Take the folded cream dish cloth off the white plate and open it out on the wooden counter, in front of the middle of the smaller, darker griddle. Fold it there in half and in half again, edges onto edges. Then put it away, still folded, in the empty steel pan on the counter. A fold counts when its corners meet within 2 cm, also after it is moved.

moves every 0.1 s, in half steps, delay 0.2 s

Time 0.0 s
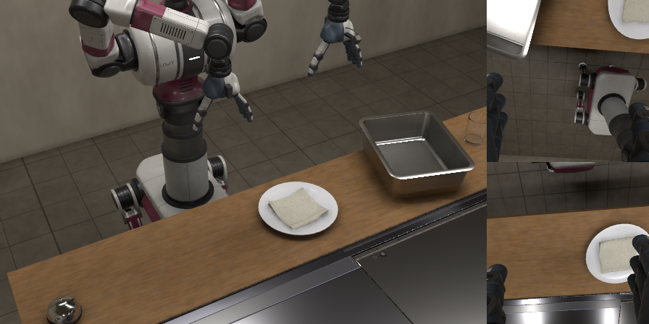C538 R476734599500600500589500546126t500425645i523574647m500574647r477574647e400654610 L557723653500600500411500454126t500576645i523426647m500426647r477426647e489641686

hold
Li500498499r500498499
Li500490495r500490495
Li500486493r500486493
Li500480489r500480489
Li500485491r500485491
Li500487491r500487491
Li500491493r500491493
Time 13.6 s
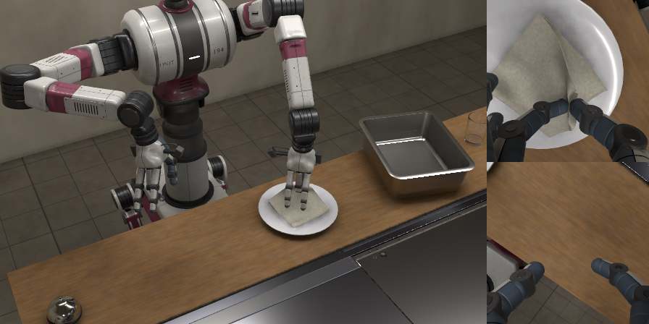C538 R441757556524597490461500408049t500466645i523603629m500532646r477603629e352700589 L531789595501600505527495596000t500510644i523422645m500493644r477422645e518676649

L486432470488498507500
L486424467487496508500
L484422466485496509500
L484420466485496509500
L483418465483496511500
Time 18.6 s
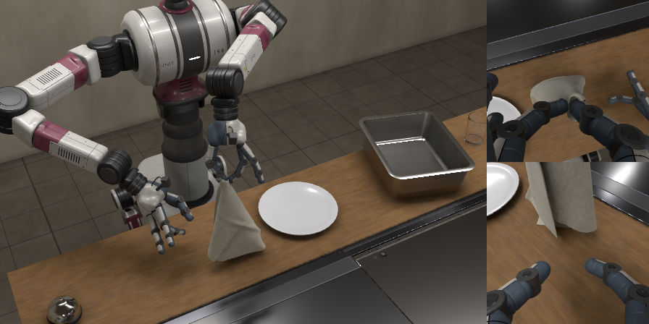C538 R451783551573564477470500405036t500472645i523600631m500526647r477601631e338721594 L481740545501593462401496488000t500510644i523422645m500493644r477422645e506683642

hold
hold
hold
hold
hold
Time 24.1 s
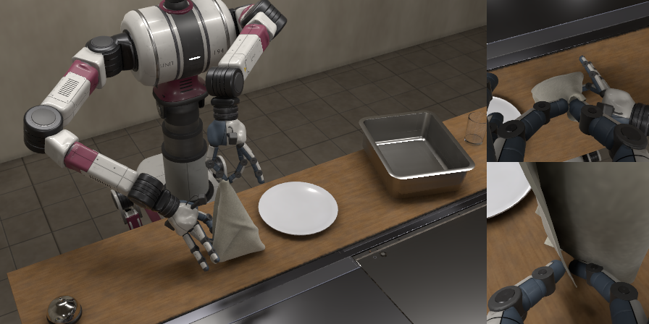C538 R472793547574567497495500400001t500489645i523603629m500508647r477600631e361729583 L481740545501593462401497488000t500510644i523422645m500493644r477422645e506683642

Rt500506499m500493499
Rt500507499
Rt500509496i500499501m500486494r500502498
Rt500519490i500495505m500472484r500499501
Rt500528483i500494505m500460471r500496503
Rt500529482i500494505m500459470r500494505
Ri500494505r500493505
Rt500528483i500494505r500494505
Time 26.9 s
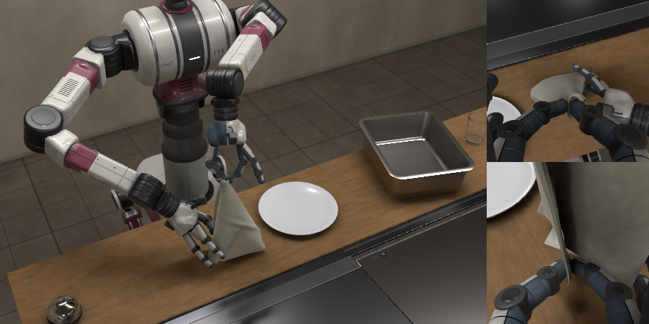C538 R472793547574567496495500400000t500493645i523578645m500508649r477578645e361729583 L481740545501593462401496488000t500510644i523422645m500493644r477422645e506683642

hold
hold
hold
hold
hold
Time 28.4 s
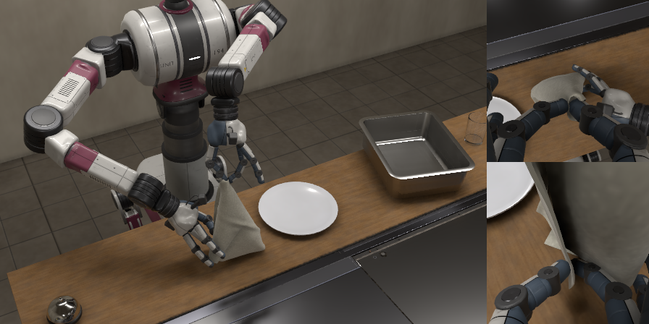C538 R472793547574567496495500400000t500494644i523578645m500508649r477578645e361729583 L481740545501593462401497488000t500510644i523422645m500493644r477422645e506683642

Rt500525485
hold
hold
hold
hold
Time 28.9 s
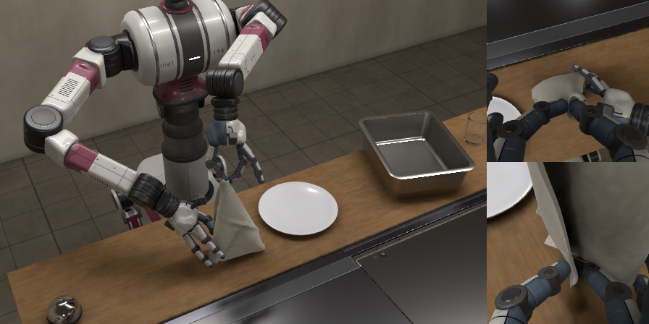C538 R472793547574567497495500400000t500494644i523578645m500508649r477578645e361729583 L481740545501593462401497488000t500510644i523422645m500493644r477422645e506683642

hold
hold
R478484507499496504500 L493500517501486510500
R455468514499492509500 L489500536502472523500
R439454520500490512500 L485498548502462530500
R432450523500488514500 L482500553501456534500e545458534
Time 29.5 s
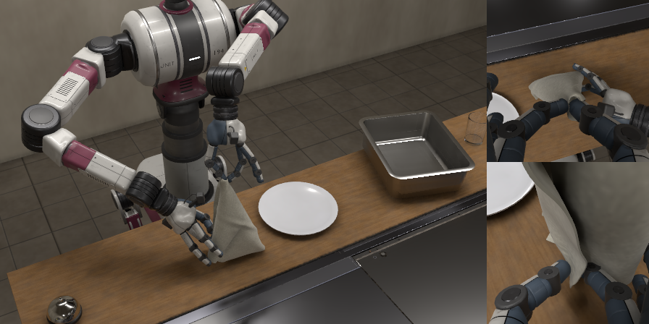C538 R469791548573568498497500400000t500494644i523578645m500508649r477578645e360728583 L480740547499593462402492481000t500510644i523422645m500493644r477422645e507682643

R428448522499486516500 L481500554502454537500
R428448522499486516500 L480500556502454537500
R429446525499486516500 L480500559504454538500e515446546
R430446526499486516500 L479502561505454539500e493438551
R432446527499486516500 L479504561508452539500e476436554
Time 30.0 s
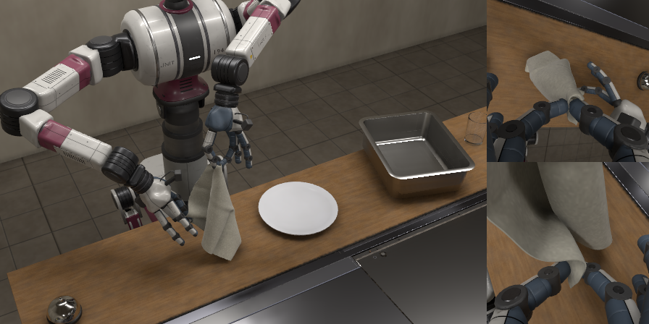C538 R449776555562578505509499400000t500494644i523578645m500508649r477578645e344718590 L474740563483590460429461442000t500510644i523422645m500493644r477422645e517667655

R434446531501486517500 L478504562510450540500e463438552
R440446537498484518500 L477504564512450539500e457444551
R445446540497484519500 L479506565515452539500e463456545
R448448540497486519500 L477510564517452540500e475466541
R451450542495486518500 L477510564519452541500e487472537
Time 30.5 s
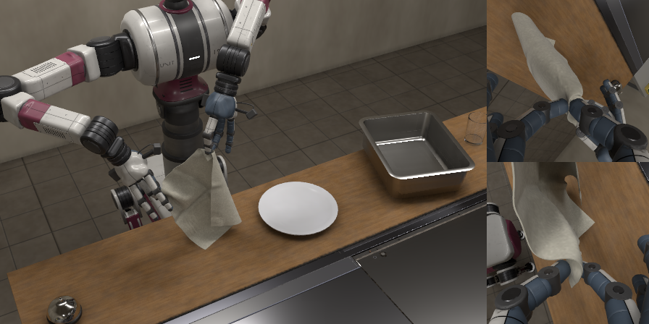C538 R431762564548587510522498402000t500494644i523578645m500508649r477578645e334713597 L468741580471585457479450416000t500510644i523422645m500493644r477422645e508651669

R451450542495484518500 L477510564519452541500e499478535
R453448543497484519500 L476508566519454541500e511482534
R453450543497486519500 L476510566519454541500e523488530
R453452543495486518500 L477508564519454541500e538494525
R459456537496488517500 L479508558515460536500e549502516
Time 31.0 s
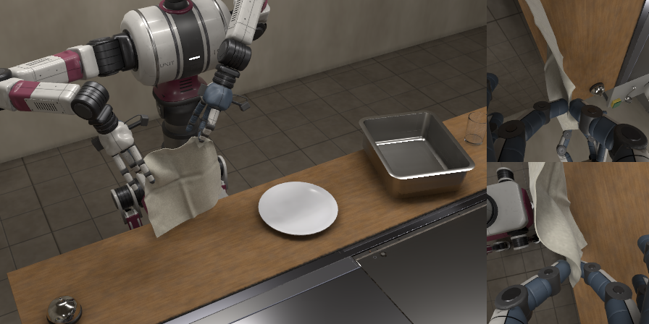C538 R418749575532594510534499406000t500494644i523578645m500508649r477578645e329709603 L461744597459579454535467412000t500510644i523422645m500493644r477422645e509645679

R469464530498490513500 L482506546513468528500
R482480517499494509500 L492506526509480515500
L497502508
L498500499502500501500
hold
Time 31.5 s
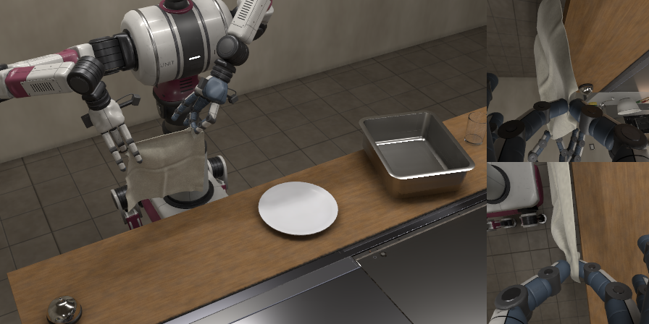C538 R410742581522597509541499409000t500494644i523578645m500508649r477578645e327708605 L458745607455574450561484422000t500510644i523422645m500494644r477422645e519647681

R500500500 L500500500
hold
hold
hold
hold
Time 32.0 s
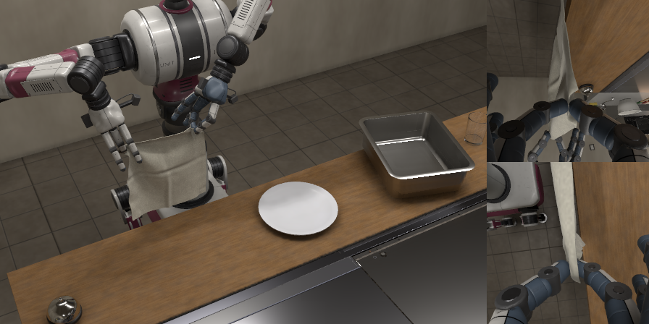C538 R410742581522597510541500409000t500494644i523578645m500508649r477578645e327707605 L458745607455575451560485422000t500510644i523422645m500494644r477422645e519646681

hold
hold
hold
hold
hold
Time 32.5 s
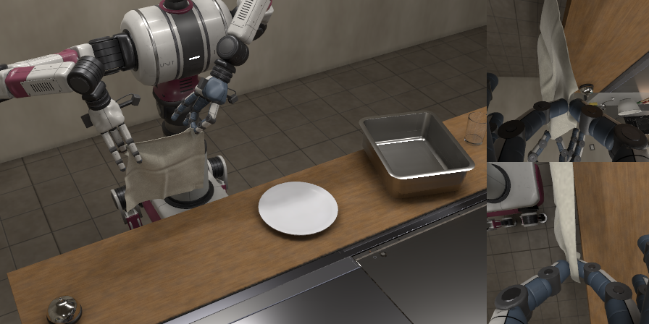C538 R410742581522597510541500409000t500494644i523578645m500508649r477578645e327707605 L458745607455575451560485422000t500510644i523422645m500494644r477422645e519646681

hold
hold
hold
hold
hold
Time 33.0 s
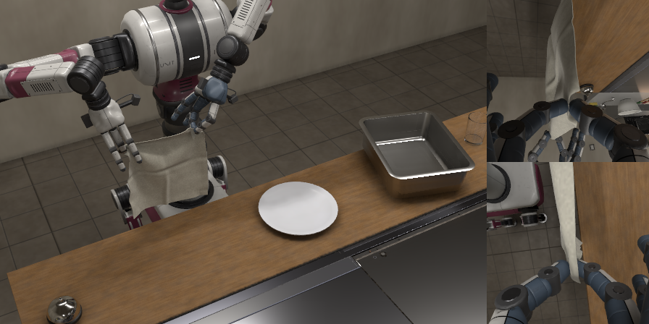C538 R410742581522597510541500409000t500494644i523578645m500508649r477578645e327707605 L458745607455575451560485422000t500510644i523422645m500494644r477422645e519646681

hold
hold
hold
hold
hold
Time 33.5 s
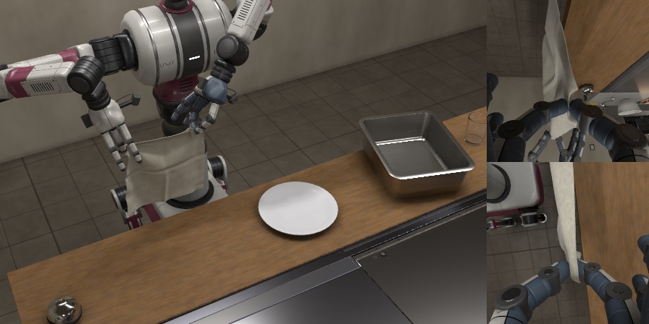C538 R410742581522597510541500409000t500494644i523578645m500508649r477578645e327707605 L458745607455575451560485422000t500510644i523422645m500494644r477422645e519646681

hold
hold
hold
hold
hold
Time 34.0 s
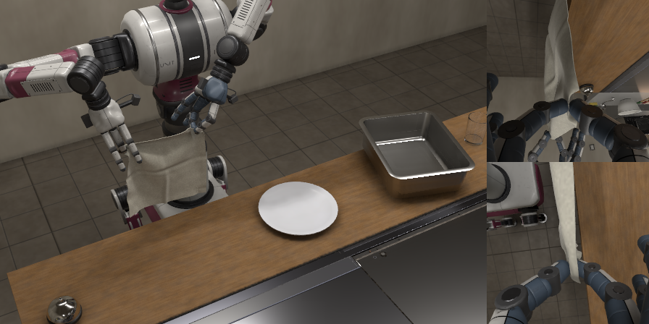C538 R410742581522597510541500409000t500494644i523578645m500508649r477578645e327707605 L458745607455575451560485422000t500510644i523422645m500494644r477422645e519646681

hold
hold
hold
hold
hold
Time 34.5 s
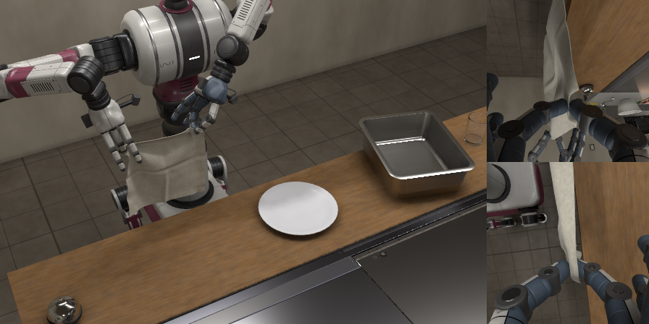C538 R410742581522597510541500409000t500494644i523578645m500508649r477578645e327707605 L458745607455575451560485422000t500510644i523422645m500494644r477422645e519646681

hold
hold
hold
hold
hold
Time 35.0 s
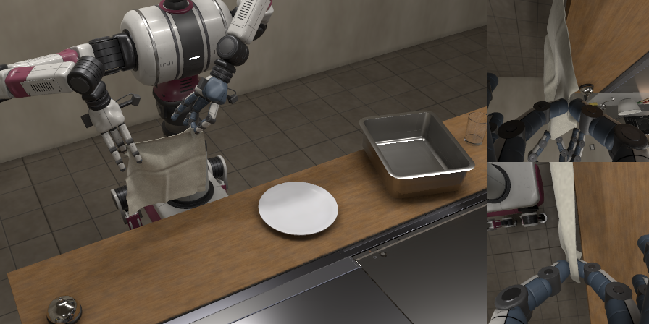C538 R410742581522597510541500409000t500494644i523578645m500508649r477578645e327707605 L458745607455575451560485422000t500510644i523422645m500494644r477422645e519646681

R500524500 L498524499499498502500
R500550500 L499550497499496502500
R502566497 L503566495501494503500e584588433
R505568492 L503568492500492500500e582602434
R509566482 L507564483499490497500e570606438
